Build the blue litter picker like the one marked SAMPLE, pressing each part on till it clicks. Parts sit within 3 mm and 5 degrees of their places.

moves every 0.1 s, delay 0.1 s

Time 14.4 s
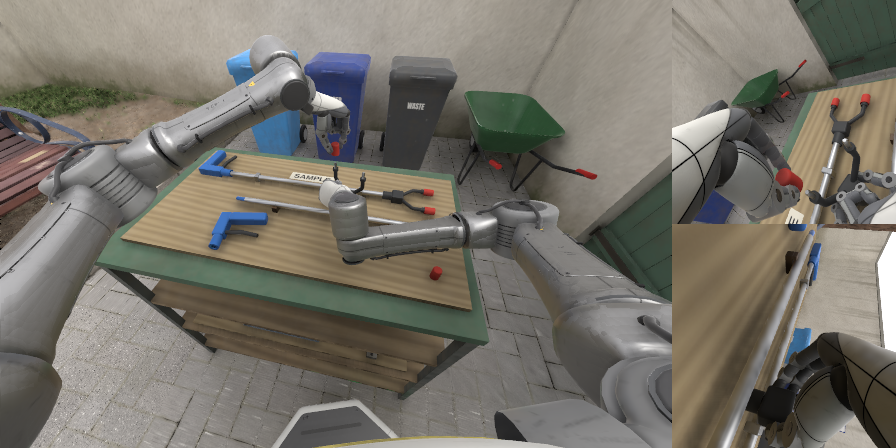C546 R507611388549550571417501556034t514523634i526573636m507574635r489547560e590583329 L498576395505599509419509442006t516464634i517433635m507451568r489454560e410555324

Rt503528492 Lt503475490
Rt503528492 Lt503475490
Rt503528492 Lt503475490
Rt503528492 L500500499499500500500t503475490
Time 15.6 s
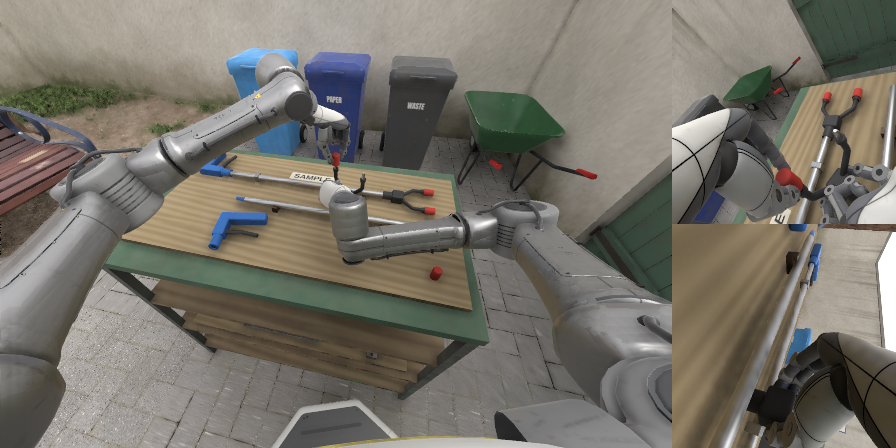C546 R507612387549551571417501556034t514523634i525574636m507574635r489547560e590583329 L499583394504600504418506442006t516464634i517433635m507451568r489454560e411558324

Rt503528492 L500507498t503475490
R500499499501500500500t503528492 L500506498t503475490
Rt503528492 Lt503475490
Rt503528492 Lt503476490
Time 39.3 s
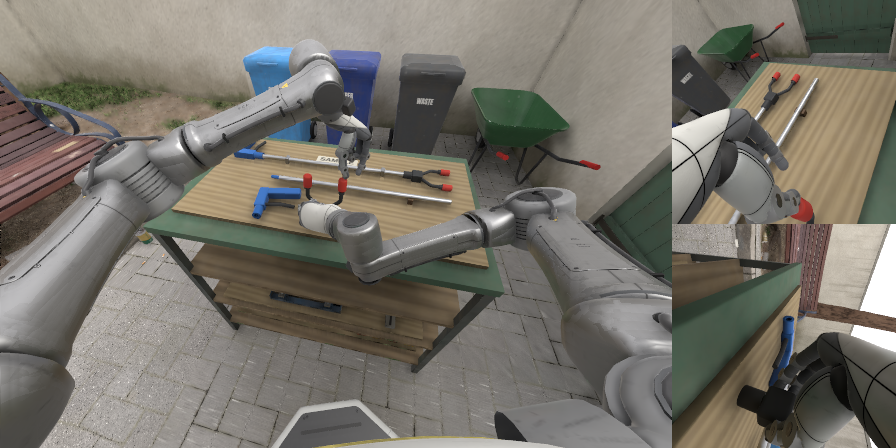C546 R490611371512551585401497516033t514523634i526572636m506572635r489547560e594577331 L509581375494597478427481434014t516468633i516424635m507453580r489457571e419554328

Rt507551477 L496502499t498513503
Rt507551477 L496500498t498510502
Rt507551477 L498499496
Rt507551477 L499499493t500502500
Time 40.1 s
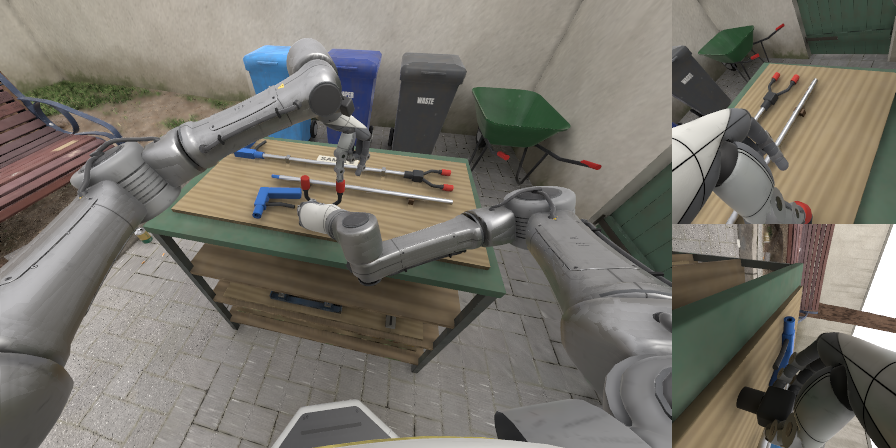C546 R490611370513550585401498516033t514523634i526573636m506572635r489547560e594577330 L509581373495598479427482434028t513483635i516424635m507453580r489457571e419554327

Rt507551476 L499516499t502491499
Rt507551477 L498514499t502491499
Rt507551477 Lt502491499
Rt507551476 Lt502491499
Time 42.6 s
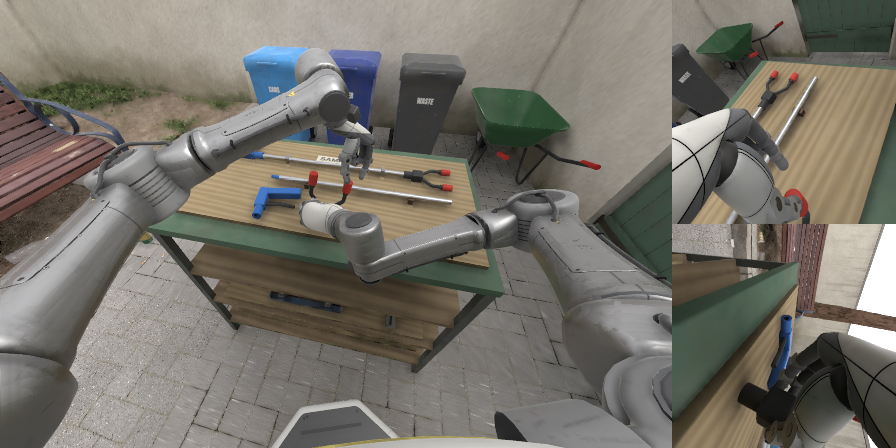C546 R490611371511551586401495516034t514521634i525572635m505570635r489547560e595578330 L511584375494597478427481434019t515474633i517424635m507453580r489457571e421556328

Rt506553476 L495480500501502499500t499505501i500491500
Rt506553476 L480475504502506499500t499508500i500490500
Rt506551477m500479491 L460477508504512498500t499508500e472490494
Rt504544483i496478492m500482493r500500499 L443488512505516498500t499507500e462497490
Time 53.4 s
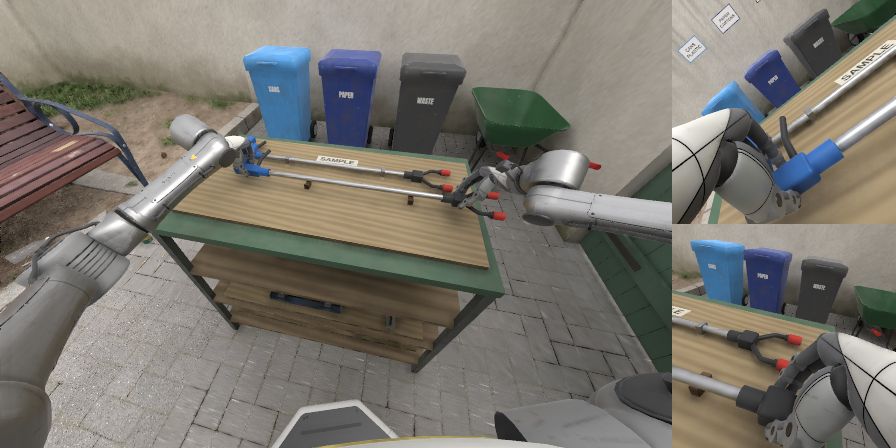C546 R588610382457590511525500597033t514523634i525573636m508573636r489547560e648545276 L426609419503599515476515404013t515469634i516428635m507452568r489453560e390584306

R477518487500499500500t509551477 L480515489489501503500t501462483
R488519492t509551477 L490517493t501462483i508540480
R494515496t509551477 L496514496498500500500t501462483
R497509498t509551477 L499510497t501462483
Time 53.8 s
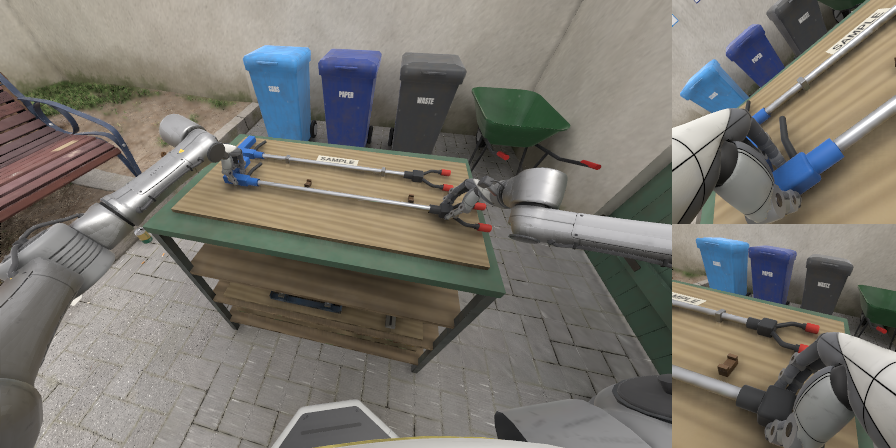C546 R580617378457590511524500597033t514523634i525573636m508573636r489547560e648551277 L418616415499600502474502403013t515469634i516428635m507452568r489453560e386579306

R497504499t509551477 L502504498t501462484
R495501499t509551477 L504501498t501462484
R493499500t509551477 L506499498t501462484
R492499500t509550477 L507499498t500462483
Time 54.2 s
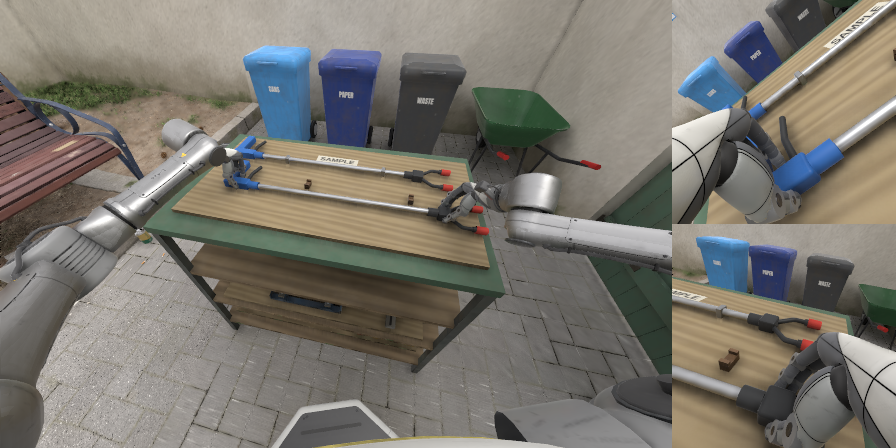C546 R580619378457590511524500597033t514523634i525573636m508573636r489547560e648554277 L418618415499600501475501403014t515470634i516428635m507452568r489453560e387580306

R491500501t509551477 L509499498t500462483
R489500500t509551477 L511498497t500462483
R489500500t507550478i497473490 L510499497t500462484
R490499500t507550478 L510499497t500462484
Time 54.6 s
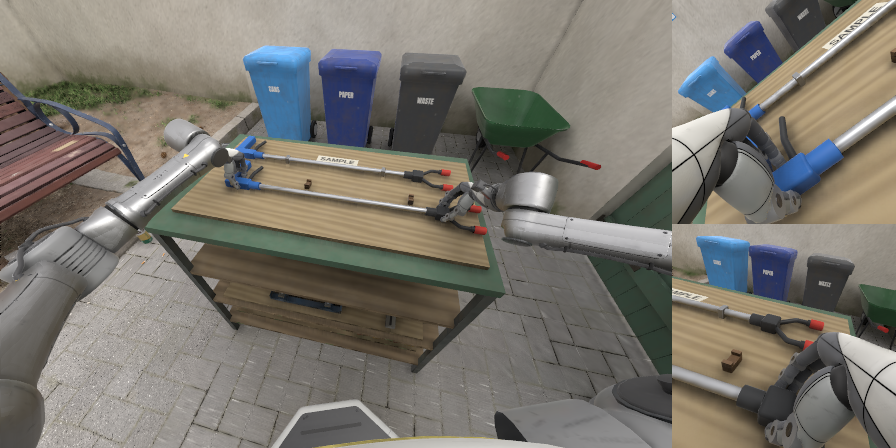C546 R578619378458590511524500597033t514523634i524573636m508573635r489547560e647555278 L419618415499600501475501403014t515470634i516429635m507452568r489453560e387581306

R489500500t507550478 Lt505461483i508538482
R489500500t507550478 L511499497t505461483
R489500500t507550478 Lt505461483
Rt507550478 L511499498t505461483
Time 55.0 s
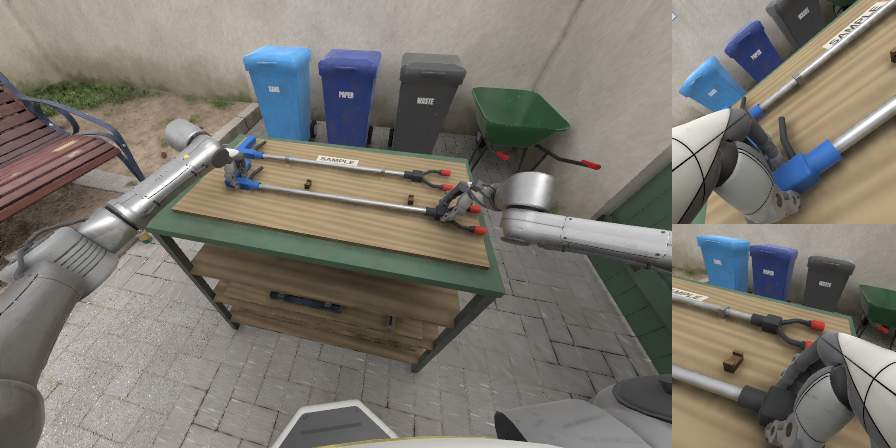C546 R578619378458590511524500597033t514523634i523572636m508573635r489547560e647555279 L420618414499600501475501403014t515470634i516429635m507452568r489453560e387581306

R490500500t507550478 L510499498t505461483
Rt507550478 Lt505461483
Rt507550478 Lt505461483
Rt507550478 Lt505461483
Rt507550478 Lt505461483
R492500499t507550478 L508499498t505461483
R495500499t507550478 L506499499t505461483
R497500498t507550478 L504499499t505461483
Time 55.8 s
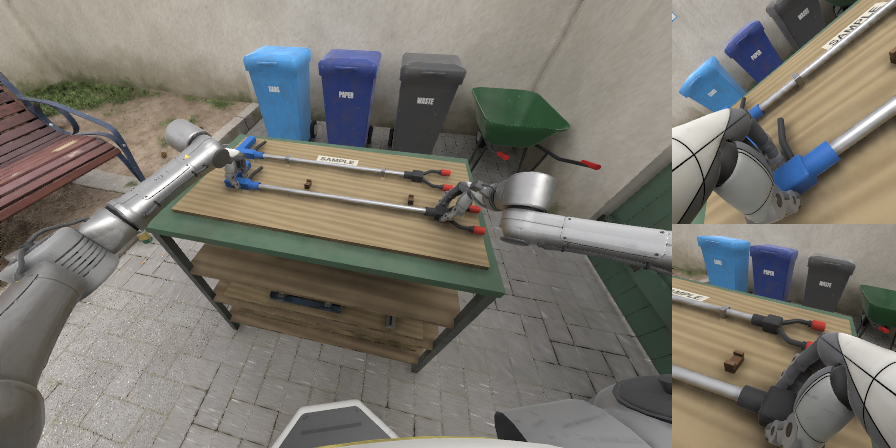C546 R578619378458590511524500597033t514523634i523573636m508573635r489547560e647556279 L420618414499600501475501403014t515470634i516429635m507452568r489453560e387581306

R499500498t507550478 L502499499t505461483
R500500498t507550478 L500499499t505461483
R500500498t507550478 L499498499t505461483
Rt507550478 Lt505461483
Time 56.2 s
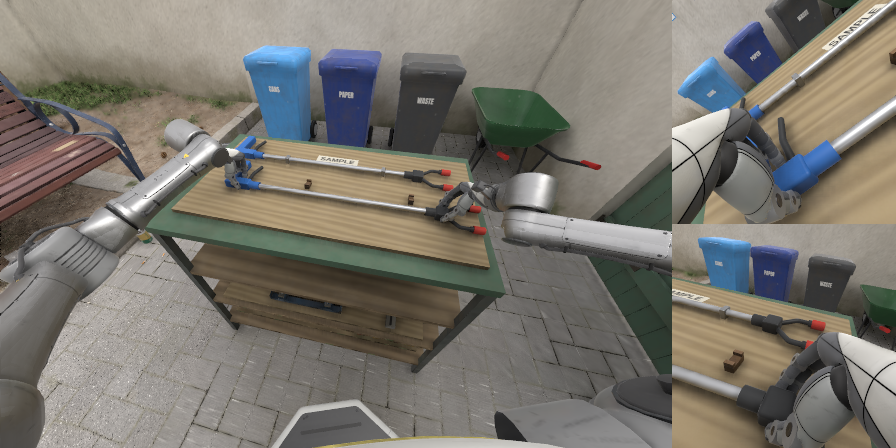C546 R578619378457590511524500597033t514523634i523573636m508573635r489547560e647555278 L420618415500600501475501403014t515470634i516428635m507452568r489453560e387581306

Rt507550478 L499499499t505461483
R500500499t507550478 L499499499t505461483
Rt507550478 Lt505461483
Rt507550478 Lt505461483
Rt507550478 Lt505461483
R501500499500499500500t507550478 Lt505461483
Rt507550478 Lt505461483
R501500500500499500500t507550478 Lt505461483
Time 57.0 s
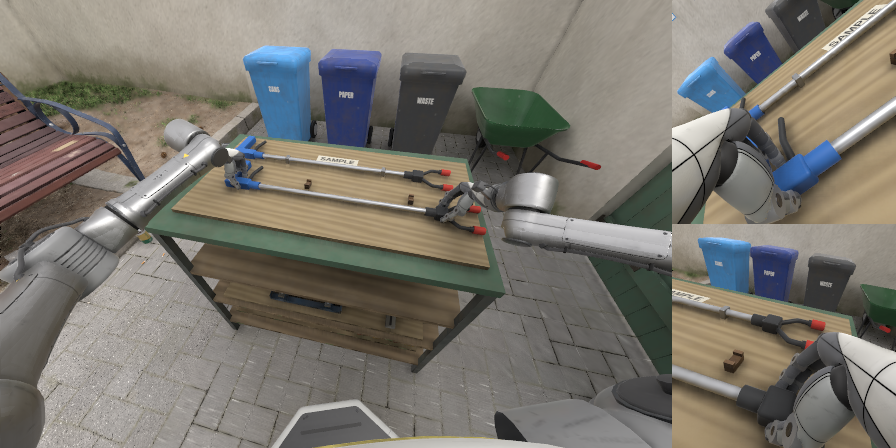C546 R578619378457589511523500597033t514523634i523573636m508573635r489547560e647555278 L420618415500600501475501403013t515470634i516428635m507452568r489453560e387581306

Rt507550478 Lt505461483
Rt507550478 Lt505461483
Rt507550478 Lt505461483
Rt507550478 Lt505461483
Rt506544483i499477492m498479491 Lt504466487i506534486
R500499499t502520496i500490498m499491497 Lt501485496i502515496
Rt500499500i499500500m501500500 L499498499t500501500i500499500
R500498499i499501500m500501500
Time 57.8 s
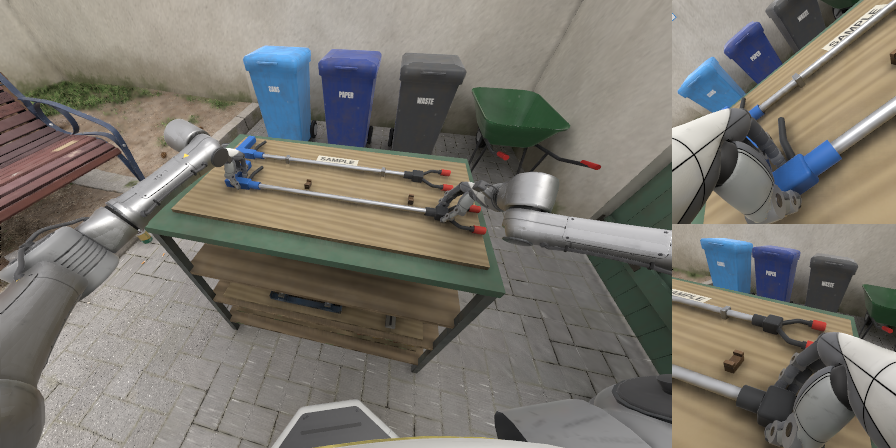C546 R578619378456589510523500597035t514522634i524573636m508573636r489547560e647555278 L420618415500600501475501403014t515470634i516428635m507452568r489453560e387581306

L499497499
R500496498t500501500i500501500m500501500 L499496499t500500499i500500499
R500494498t500499500i500502500m500502500 L499494499t500501500i500499500
R499490499t499496499i500506499m500506499r500499502 L500491498t499506500i500494500m500501503r500501502
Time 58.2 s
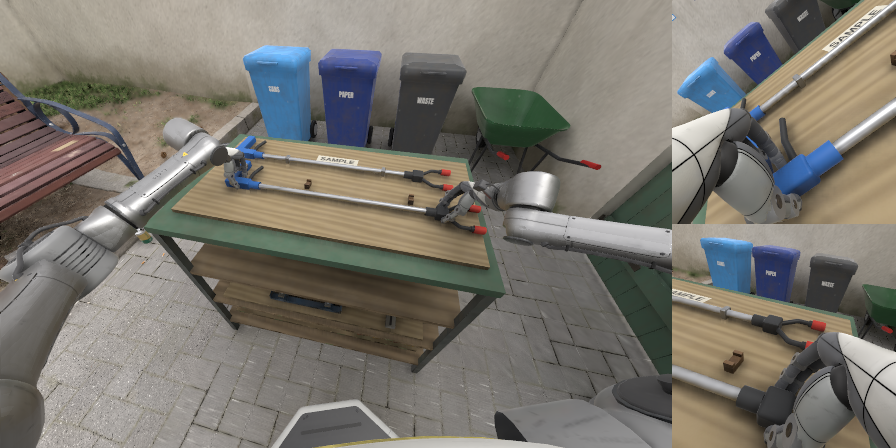C546 R579618378456589510523500597039t514520634i524575636m508575636r489547560e647554278 L420618415500600501475501403018t515472634i516426635m507452568r489453560e387580306

R499487499t499495499i501508499m499508499r500499505 L500487498t498510500i500490500m500501506r500503506
R499477499t499495500i501510500m499510500r500499506 L499477499t498511500i500489500m500500506r500503507
R499465499t499495500i501510500m499510500r500499506 L499465499t498510500i500490500m500500507r500502507
R500457498t499495500i501507500m500508500r500499505 L498458499t499508500i501492500m499500506r500501505
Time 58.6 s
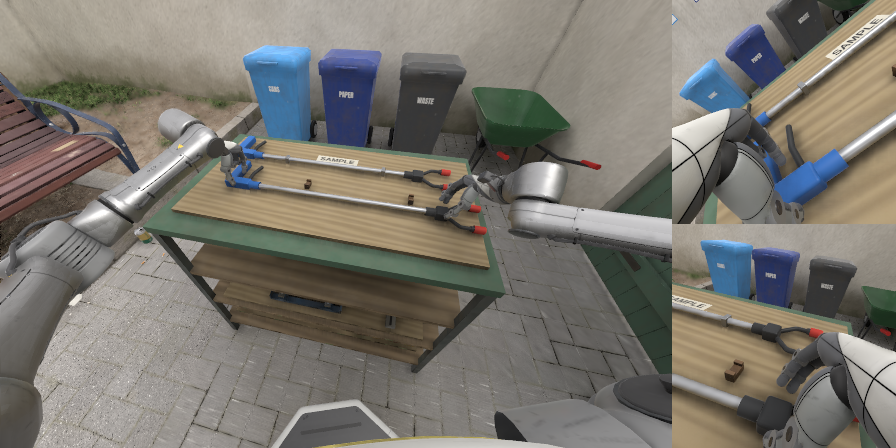C546 R578611378456589510523500597054t513515634i524585636m507585635r489545566e648551278 L420610415500600501475501403033t513483634i516415635m507452574r489456567e386578307

R502457497m500504500r500498504 L497457499m499501505
R503461498 L495463499i500499500r500500502
R504467498 L495468500
R504475498r500500501 L495476500500500500500m500500501
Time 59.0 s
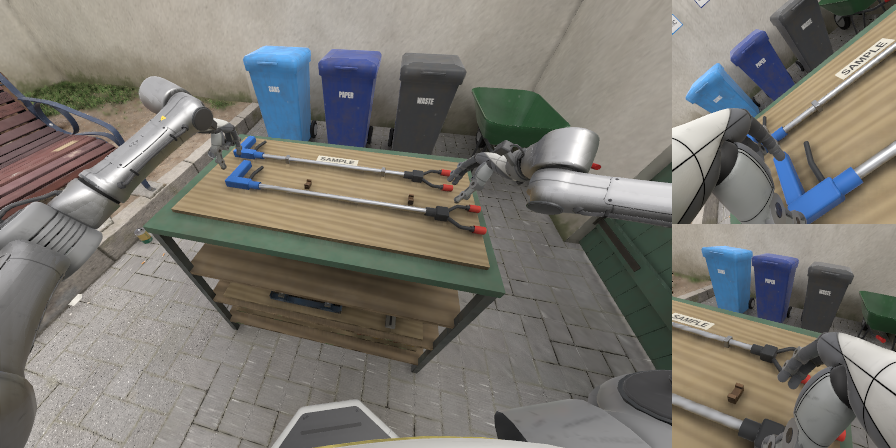C546 R580595378456589510523500597063t512511634i525590635m507591635r489543571e648539276 L418595415500600501474501403042t512489634i516409635m506453579r489457571e385570309

R503482498 L496482500
R501489498 L497489499
hold
Rt500501500
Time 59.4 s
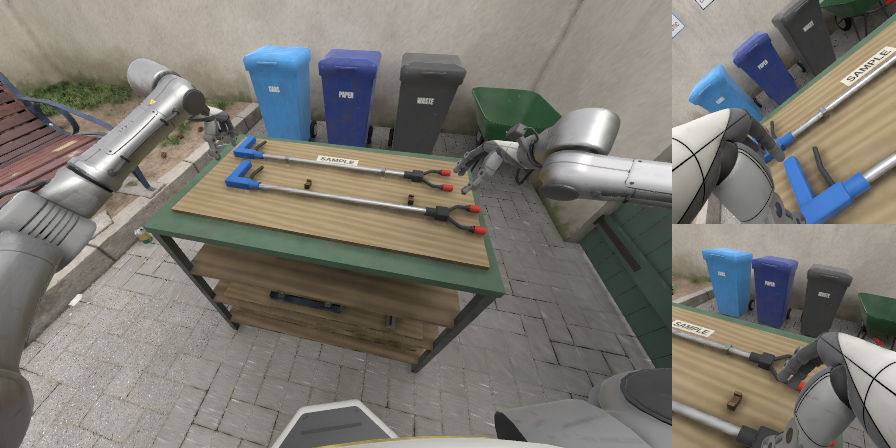C546 R581589378456589510522500597064t512511634i525590635m507591635r489543571e648534274 L417588415500600501475501403042t512489634i516410635m506453580r489457571e385566310

hold
hold
hold
hold
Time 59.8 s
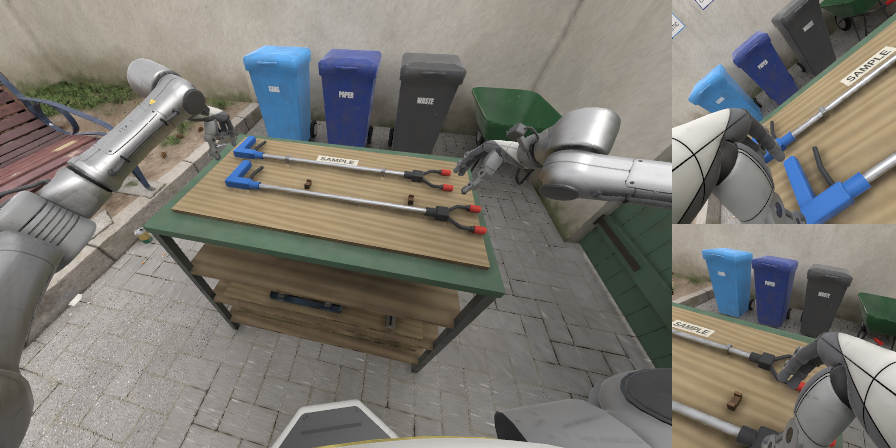C546 R581589378456589510522500597063t512511634i525590635m507591635r489543571e648534274 L417588415500600501474501403042t512489634i516410635m506453580r489457571e385565310

hold
hold
hold
hold
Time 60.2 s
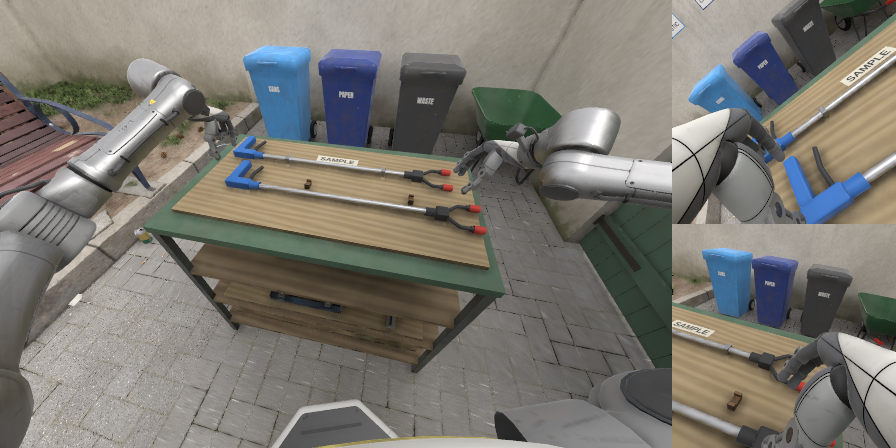C546 R581589378456589510522500597063t512511634i525590635m507591635r489543571e648534274 L417588415500600501474501403042t512489634i516410635m506453580r489457571e385566310

done
